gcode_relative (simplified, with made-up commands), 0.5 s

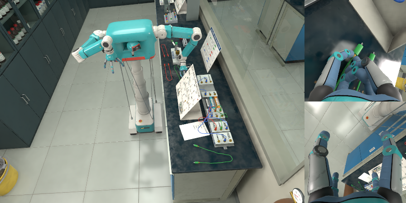R 401 -120 1290, 0 0 -100, 0 100 0, 126, tips 0 -73 123, 72 0 123, 0 72 123, -72 0 123. L 134 484 862, 70 2 -71, 71 4 70, 0, tips 0 -17 96, 13 0 124, 0 17 68, -2 0 120. Base. Camera 1650 225 2226, -67 -4 -74, 3 100 -8

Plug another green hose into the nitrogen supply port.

T2 G91 G1 X-0.3 Y-0.1 Z23.2
T2 M100 (index) -1.0 0.0 -0.9
T2 M100 (ring) -22.3 0.0 12.6
